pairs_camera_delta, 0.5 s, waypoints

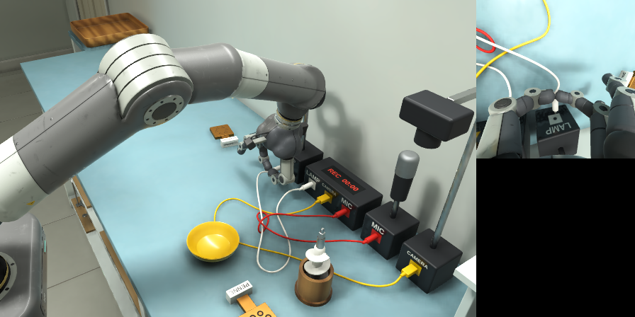R 79 34 1085, -17 66 73, -45 -71 54, 0, tips 0 -14 157, 30 94 176, 0 9 160, -30 94 176. Base. Camera 689, 0 -82 -57

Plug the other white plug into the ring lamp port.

position x=+4 y=+0 z=+3 rotation rx=+0.4 ry=+1.2 rz=+0.6 thumb thumb_x=+0 thumb_y=+4 thumb_z=-2 index index_x=+0 index_y=+0 index_z=+1 middle middle_x=+0 middle_y=-6 middle_z=-3 ring ring_x=+0 ring_y=+1 ring_z=+0 | base forward=+0 left=+0 turn_left=+0.0
